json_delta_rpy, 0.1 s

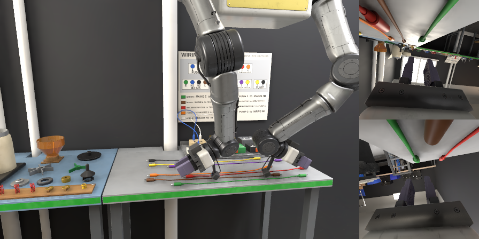R -63 -191 63, -1 -88 -47, 100 -1 0, 26. L -58 259 63, -2 88 -47, -100 -2 0, 26. Base. Camera -770 379 368, 97 -16 -19, -16 -99 0

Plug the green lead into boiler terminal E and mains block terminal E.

{"right": {"position": {"x": 0.9, "y": -0.1, "z": -6.2}}, "left": {"position": {"x": 0.6, "y": 0.1, "z": -6.0}, "rotation": {"roll": 0.0, "pitch": 0.0, "yaw": -0.3}}}
